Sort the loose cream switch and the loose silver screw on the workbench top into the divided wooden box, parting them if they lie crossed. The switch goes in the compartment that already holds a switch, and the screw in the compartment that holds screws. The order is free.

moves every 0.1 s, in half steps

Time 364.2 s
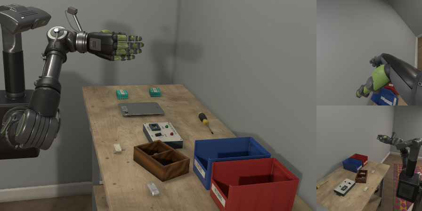C520 R484553544583499556556501417083t516498613i525600610m507602614r489602610l471598591e428604479

R498502496
Ri499500500m500499500
Ri497500500m499483499r499492502l500498501
Ri495500500m499459487r498467499l501481506
Ri494500499m500452466r499447479l502457498
Ri495500499m500469463r500456457l503450477
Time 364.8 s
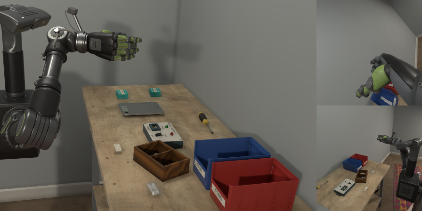C520 R484553544583499556556501417067t516498613i520600609m505562601r487568608l471577597e428604479

Rm501488471r501479457l503467463
Rm501497489r501497474l501489470
Rm500498494l500500485
Rm500500497r500500496
R496506500493498500500t500501500i500499500m500500497r500500498
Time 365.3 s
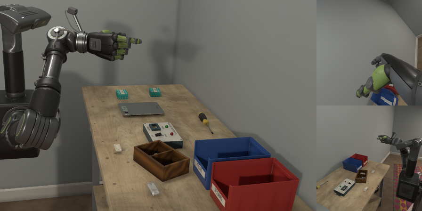C520 R484553544583499556556501417061t516498613i517600609m506550572r488546565l474544559e428604479

R494516506483492501500t500513501i500489503m500500498r500500498l500500498
R494528513470488502500t500503500i499498501m500500499r500500499l500500499
R494538517458484502500t500510501i500493502
R491544521451480502500t501523499i501481503m500500498r500500498l500500498
R491548525445478500500t500502500i500499500m500500501r500500501l500500501
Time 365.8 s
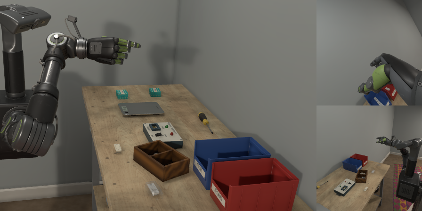C520 R483561548576518563565479427042t516511615i517589612m506550570r488546563l474544557e426608476

R490550527443476499500t500491499i500508498m500500501r500500501
R489550528445476500500
R490552530443476499500t500491499
R490554530443476499500
R489554531444476497500
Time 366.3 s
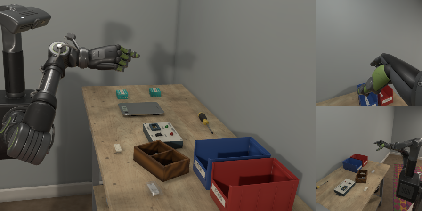C520 R481573556564547561576452457053t516503614i517595611m506550571r488546563l474544558e424613473

R487554532444474497500
R488556533446474496500
R488558533447474494500
R489560536447472494500
R489560536447470494500
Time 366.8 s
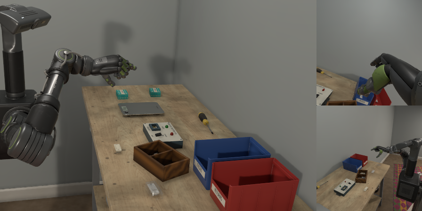C520 R478590566553573543579439508054t516502613i517595611m506550571r488546563l474544558e425613474

R488562537448470492500
R486564536449468491500
R485568538449466491500e533486526
R484570540450466489500
R486570541453464488500
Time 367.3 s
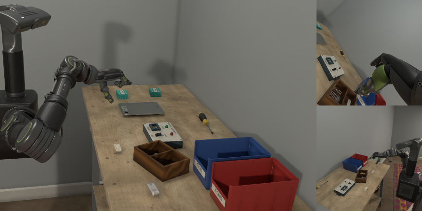C520 R475605575550584522566447553054t516502613i517595611m506550571r488546563l474544558e430611477

R486570541454464490500
R483576541454462490500
R483580544455460488500
R482582546458458487500
R481586547461456487500
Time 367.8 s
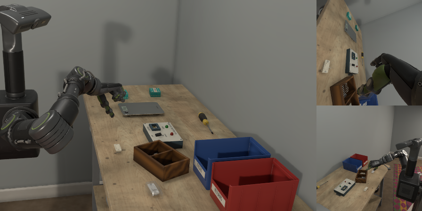C520 R471627588555583503534474591054t516502613i517595611m506550571r488546563l474544558e437607484

R481588547465454484500
R480592549468452484500e548498558
R481588547472454484500e548504558
R482582543478458486500e544508557
R485568533484466487500
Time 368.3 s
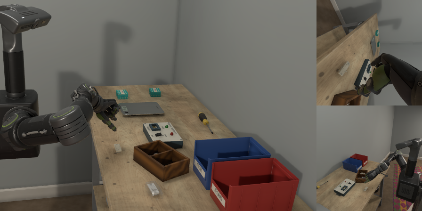C520 R468648601564577504496499600054t516502613i517595611m506550571r488546563l474544558e447607495

R488550523489476491500
R492530512493484496500
hold
hold
R498500496
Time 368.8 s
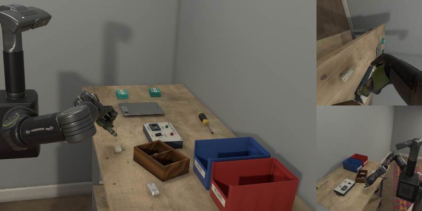C520 R466657606567574509480507598054t516502613i517595611m506550571r488546563l474544558e450608499

hold
R499504497
R507518497
R512534496501500498500
R518550498
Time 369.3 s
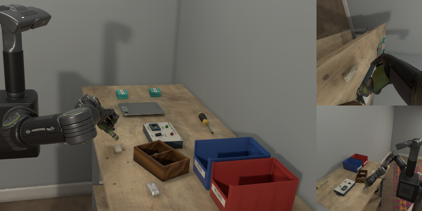C520 R468660606567574509480507598054t516502613i517595611m506550571r488546563l474544558e451609499

R521560497
R518562498500502500500
R512558496
R505546496
R499534497
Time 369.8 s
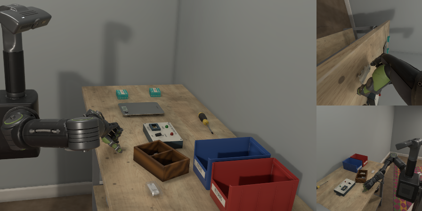C520 R472674606567573508481507598054t516502613i517595611m506550571r488546563l474544558e454616501

hold
R498506496
Ri499499500
Rt500506500i499494501
Rt500511500i499489502
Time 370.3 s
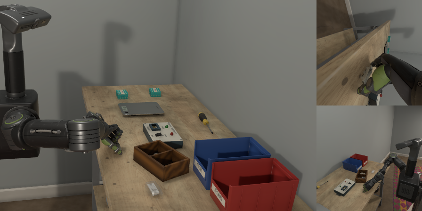C520 R472677606567573508481507598048t516505613i517589612m506550571r488546563l474544558e454617502

Rt500512500i500494501
Rt500511500i500495501
Rt500501500i500496500l500500499
Rt501505500i501491501m500500498r500500498l500500498
Rt501510500i501487501l501500498
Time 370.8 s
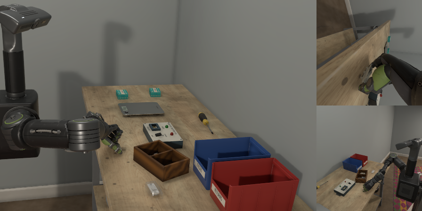C520 R472676606567573508481507598040t516510614i517583613m506550570r488546563l474544557e454617502

Rt501512499i501490500m500500497r500500498l501500498
Rt501515499i501489500m500500497r500500498l501500498
Rr500500498
Rm500500497r500500498l500500498
Rr500500498l500500498
hold
Rm500500498r500500498l500500498
hold
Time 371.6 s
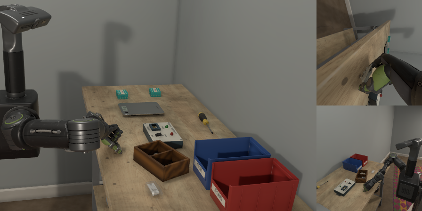C520 R472676606567573508481507598039t516511614i517582613m506550564r488546558l475544553e454617502

hold
R499500494t502514499i500489500m500500498r500500498l500501499
hold
hold
R498502496
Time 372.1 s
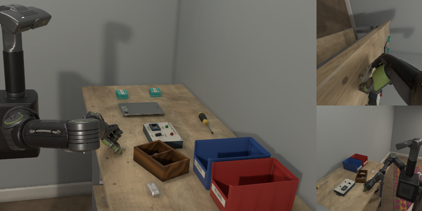C520 R472676605567573508481507598039t517511614i517582613m506550562r488546556l474545551e454617501

hold
R498496496
R498476496e502498504
R499454497e498484503
R504430493502504501500
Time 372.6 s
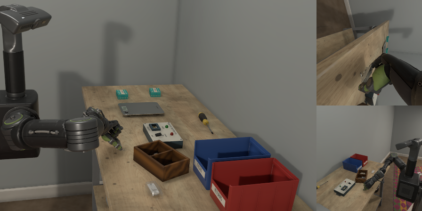C520 R472670605567573508481507598039t517511614i517582613m506550562r488546556l474545551e453616500

R513416487503510502500
R535426472505526508500
R559446457506542513500
R574472448508554517500
R578490446509556515500
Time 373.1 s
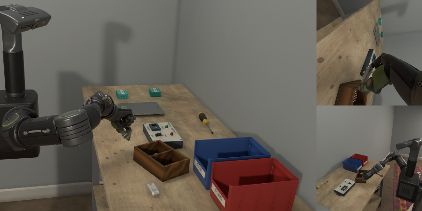C520 R485656596559580492513501599039t517511614i517582613m506550562r488546556l474545551e448609496

R578500446509556515500
R576502445507558514500e512504518
R576502445508558517500e515504521
R575502446508556517500e517504525
R575502446508556517500
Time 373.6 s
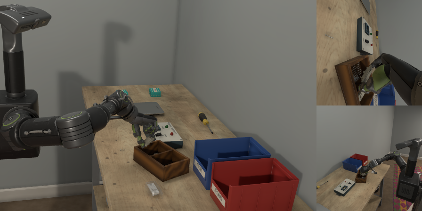C520 R505657582537589473560500580039t517511614i517582613m506550562r488546556l474545551e449610496

R574502448507554514500
R571500449506550513500
R560502455505544510500
R544500464505534508500
R532500473504522505500
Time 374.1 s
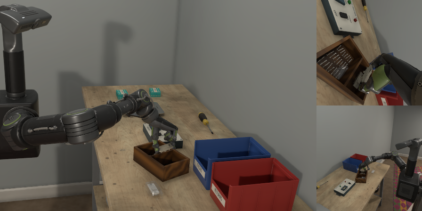C520 R519657572516593467585504553039t517511614i517582613m506550562r488546556l474545551e452610501

R514500485502510504500
hold
hold
R498500496499500497500
R498500496
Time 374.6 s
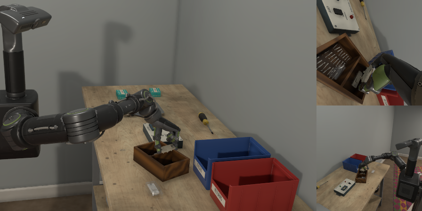C520 R521657570513594467587505549039t517511614i517582613m506550562r488546556l474545551e452610502

R498506496
R497522498502500501500
R497540498502498504500
R497552498e513522513
R498554496e515526514
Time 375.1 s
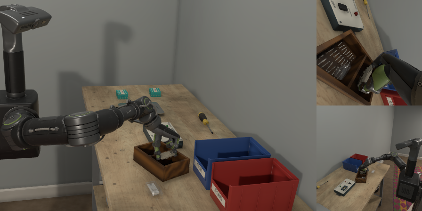C520 R521665570512594468587506549039t517511614i517582613m506550562r488546556l474545551e453612502

R498548496
R497540498
R497532498
R497524498t500510499i501492500r500501499
R498512496t500503500i500498500r500501500
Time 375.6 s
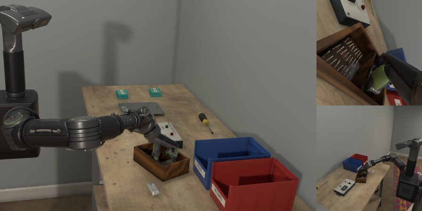C520 R521674570512594468587506549040t516510613i517582613m506550562r488547556l474545551e454615502

Rt500499500i500501500r500499500
Rt500499500i500502500r500499500
Rt500498500
Rt500498500i500501500
Ri500501500
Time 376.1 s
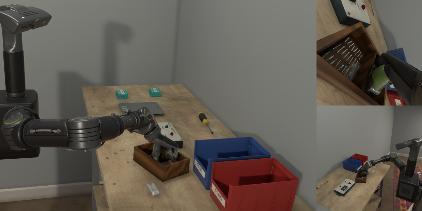C520 R521674570512594468587506549044t516507613i517585613m506550562r488546556l474545551e454615502

hold
Rt500501500i500504499m500500503r500500503l500500501
Rt500503500m500499506l500499503
Ri500504499m500499506r500500506
Rm500499504l500499504
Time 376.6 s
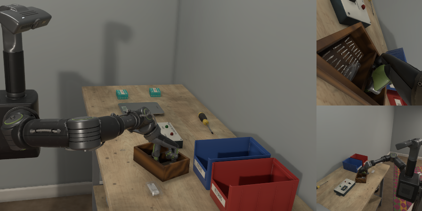C520 R521674570512594468587506549042t516509613i517586612m506549567r488546560l474544554e454615502

Rm500500502
Rm500500502r500500502l500500503
R498488496
R498466496m500501501
R497440498m500501501
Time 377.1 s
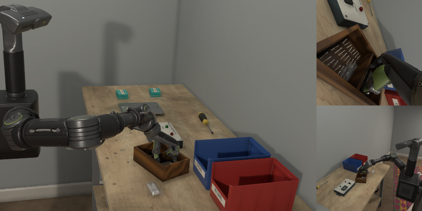C520 R521671570512594468587506550042t516509613i517586612m506549570r488546563l474544557e454614502

R497422498
R482426510502488504500e500482512
R459444526508472510500e500494504
R441470540511458516500e502504501
R430490550512448518500e505510503
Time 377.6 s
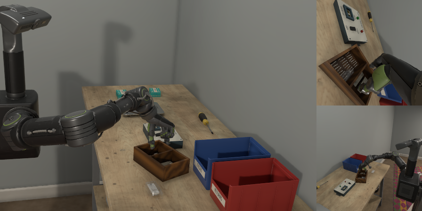C520 R513655577511596476573509568042t516509613i517586612m506550570r488546563l474544557e451611500

R427504553513444520500e510518507
R427510553513444520500
R429510551513446520500
R427510553513444520500
R427510553515444521500
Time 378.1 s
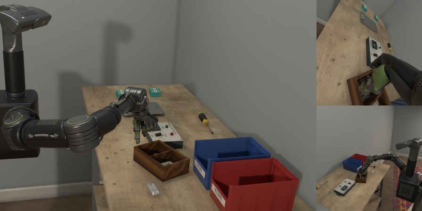C520 R496656591503599489535509593042t516509613i517586612m506550570r488546563l474544557e453615500

R429510554515446521500
R431510551514448519500
R436508547512452518500e526530552
R448508536510462514500e522530547
R461506527508472510500
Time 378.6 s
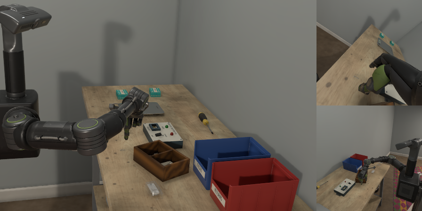C520 R479658605490599499489500599042t516509613i517586612m506550570r488546563l474544557e457621508

R474504514504484505500
R488502504502494504500
hold
R498500496500500500500
hold
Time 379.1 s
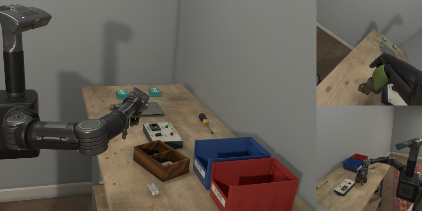C520 R477658607487599500484498599042t516509613i517586612m506550570r488546563l474544557e458622510

Ri500504499
Rt500499500i500506499
Rt500495500i500509498
Rt500491500i500511497
Rt500490500i500510497
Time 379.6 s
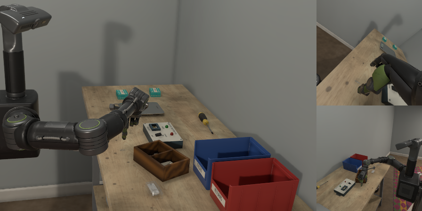C520 R477658607487599500484498599052t516503614i517594611m506550570r488546563l474544557e458622510

hold
hold
hold
hold
R498518496t500503500i500496501
R499534497t500508499i499492499
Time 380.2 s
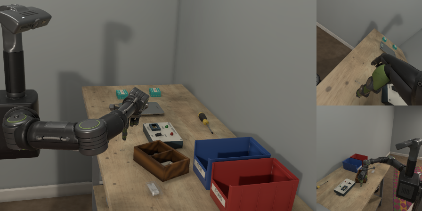C520 R477659607488599500484498599058t516499614i517597610m506550570r488546563l474544557e458622510

R498544499t500511495i501488491
R497542498t501511491i502489487
R495542497t502513485i502492488
R498540496t502511488i502492495
R498542496t501510492i501490498
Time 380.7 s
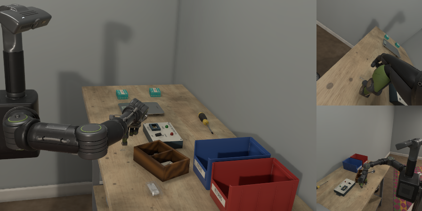C520 R477670607487599500484498599031t518518600i519580598m506550570r488546563l474544557e458626510

R498542496t500509497i501489499e506526516
R498540496t500512499i501495500
R498534496i500496500
R498520496t500499499
R497508498t500495500i500498500
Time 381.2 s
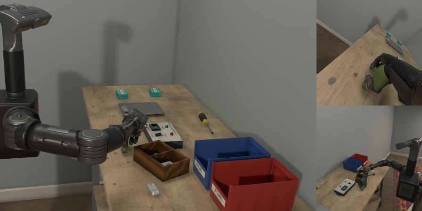C520 R477679607487599500484498599013t518531598i520570598m506550570r488546563l474544557e459630510

Rt500499500
Rt500502500
Rt500504500
Rt500503500i500499500
R499504497t501503498i501496498r500501499
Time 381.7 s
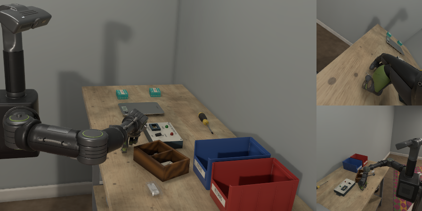C520 R477679607487599500484498599013t518530597i521569598m506550570r488546563l474544557e459630510

R499512497t500501500i500499500r500501500
R498518496t500503499i500497499m500500499
R498516496t500501501i500502501m500500501r500500501
R498512496
Rm500500501
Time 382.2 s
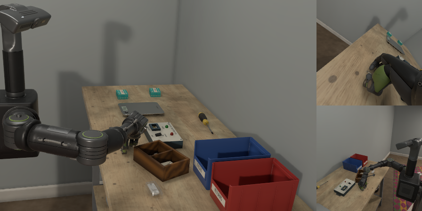C520 R477681607488599500484498599009t519534596i521567597m506550571r488546563l474544557e459631510

R497512498t499499502
R497514498i499501500
Rt499503502i500495499
R498512496
R499512494t499503502
R497512493i500496499
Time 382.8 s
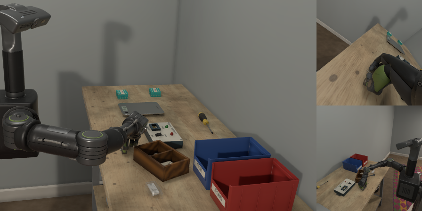C520 R477681606488599500484498599003t519537595i521563596m506550571r488546564l474544557e459631510

R497512493t499501502i501496499
R497512493t499499502i500496499
R497512493t499495502i500496499
R498512492t499496502i500500501
Rt500500501i501498499m500500499r500500499
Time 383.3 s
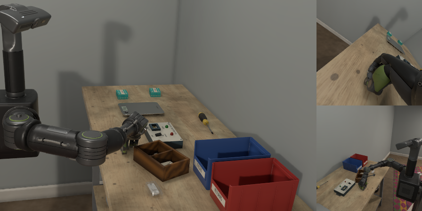C520 R477682606488599500484498599000t519538594i522558595m506550571r488546563l474544557e458631509

R498510492t500504500i501495497m500499497r500500498l500500498
Rt500506499i501494496
Ri501494497m500500497r500500498
Rt500505499i501494497m500500497r500500498l501500498
R498500499t501507498i502492496r500500498
